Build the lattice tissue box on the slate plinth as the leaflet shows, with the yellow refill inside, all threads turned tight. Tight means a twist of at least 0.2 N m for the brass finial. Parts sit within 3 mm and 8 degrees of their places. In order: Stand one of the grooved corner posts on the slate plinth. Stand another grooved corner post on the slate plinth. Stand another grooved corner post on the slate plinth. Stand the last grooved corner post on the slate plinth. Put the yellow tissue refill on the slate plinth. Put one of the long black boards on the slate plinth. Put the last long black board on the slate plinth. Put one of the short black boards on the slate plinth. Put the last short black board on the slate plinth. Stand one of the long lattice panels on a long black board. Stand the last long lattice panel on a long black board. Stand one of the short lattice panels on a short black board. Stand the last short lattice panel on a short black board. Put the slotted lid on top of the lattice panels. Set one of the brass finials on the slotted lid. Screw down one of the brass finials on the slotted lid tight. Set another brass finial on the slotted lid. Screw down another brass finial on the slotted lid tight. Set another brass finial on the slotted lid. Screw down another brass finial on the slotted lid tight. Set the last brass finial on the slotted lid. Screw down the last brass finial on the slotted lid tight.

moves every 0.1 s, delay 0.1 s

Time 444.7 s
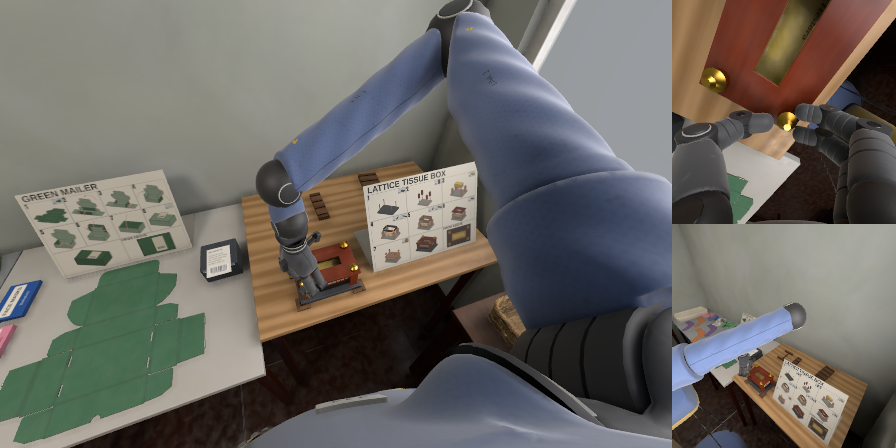C548 R480664340500600500580500440023t500476658i515522660m485522660e560529391 E481548

R499499498500455500500
R499499498500454500500e500496499
R500499498500454500500
R501499497500454501500e500495498
R500499498500455501500
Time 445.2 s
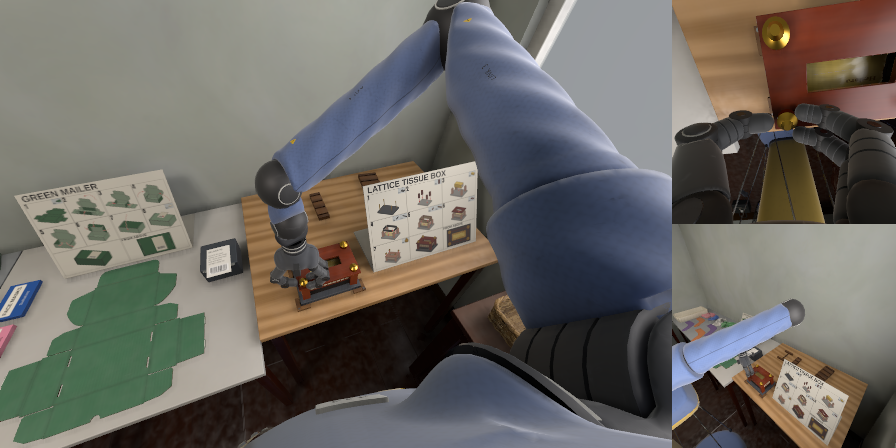C548 R480664339500600500597500524023t500476658i515522660m485522660e558526391 E481548

R500498498500454500500
R501499498500454500500e501496499
R501499499500454501500
R500499499500455501500
R500499499500454500500e500495499
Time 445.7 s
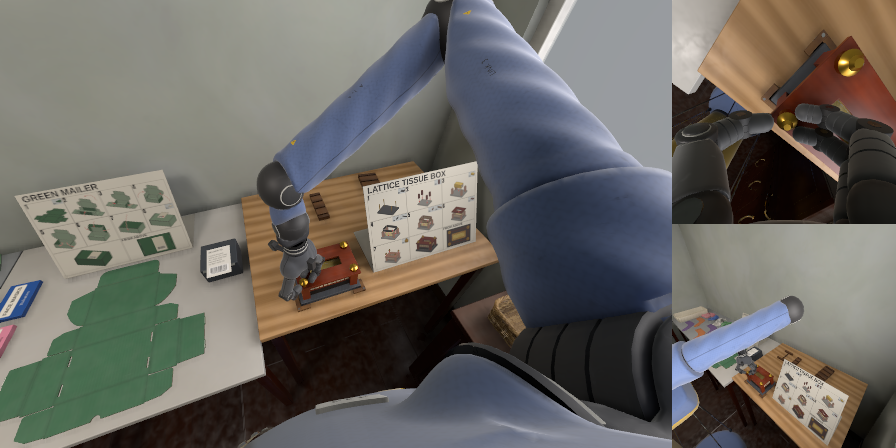C548 R480664339500600500543500590023t500476658i515522660m485522660e557523390 E481548

R501499499500454500500
R501498499500458500500
R500498499500474500500e502496499
hold
hold
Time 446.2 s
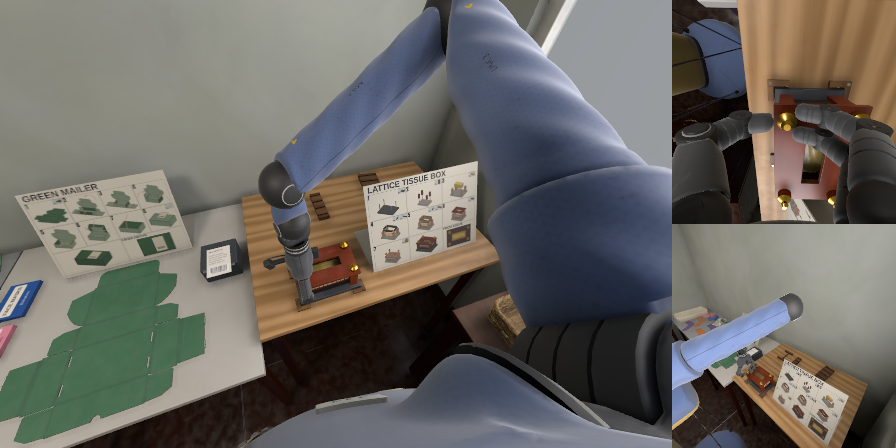C548 R481664339500600500469500595023t500476658i515522660m485522660e556520389 E481548

hold
R500500499501500500500t500505500i500495500m500495500
R500501499
Rt500505500i500494499m500495500
R500500499t500498500i500500499m500495500
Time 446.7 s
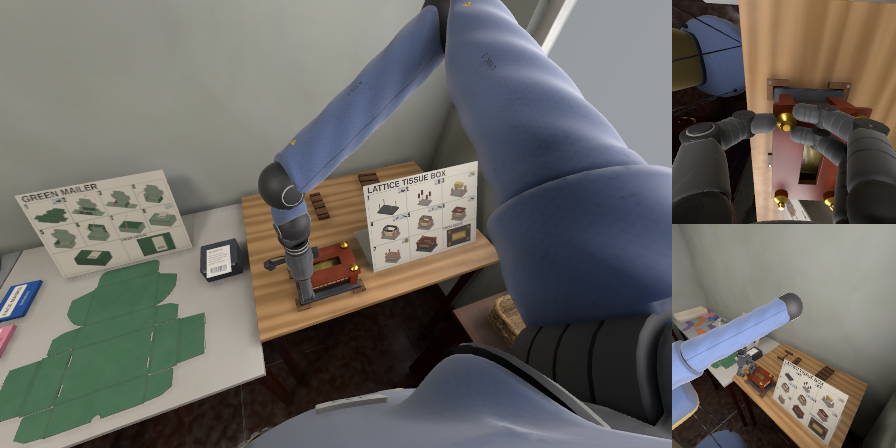C548 R481664339500600500468500595016t500480658i515519661m485518660e556520389 E481548

Rt500499499i500498499m500499499
R499500498500503500500t500502498i500496498m500498498
R499499498500520500500t500506497i500494497m500497497
R499499498500537500500m500496498
R499499498500545500500t500505498i500494498m500495498e505506501
R498499499500547500500
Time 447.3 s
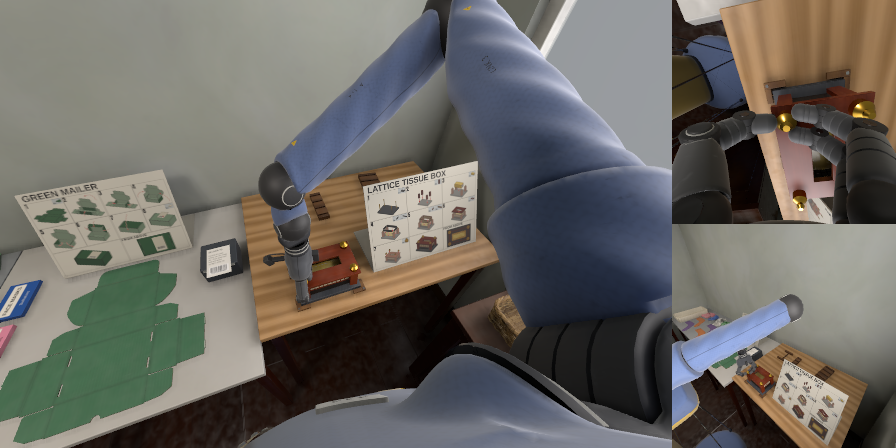C548 R481665339500600500497500600014t500481657i515518660m485517659e557522390 E481548

R498499499500546500500
R498499499500546500500t500505498e505507501
R498499499501546500500
R498499499501546500500
R499499499500546500500e506506501
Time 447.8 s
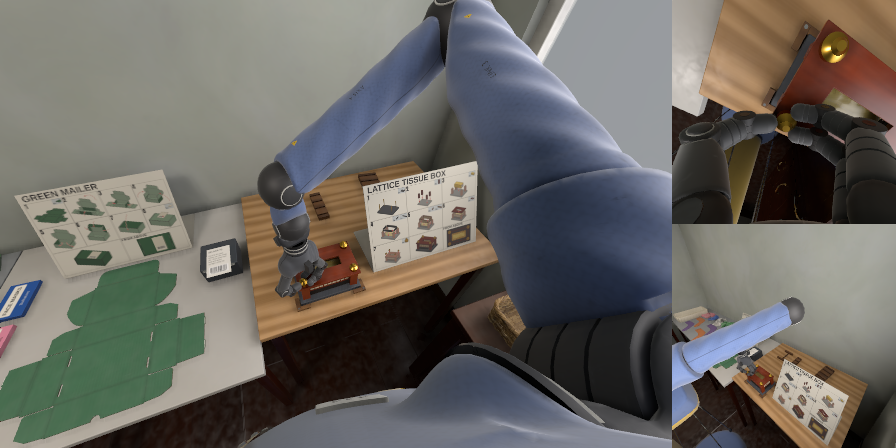C548 R480665339500600500576500565014t500481658i515517660m485516659e558525390 E481548

R499499499500546500500
R499499500500546499500
R499499500500546500500e506507501
R499499500500545500500
R499499500500546500500
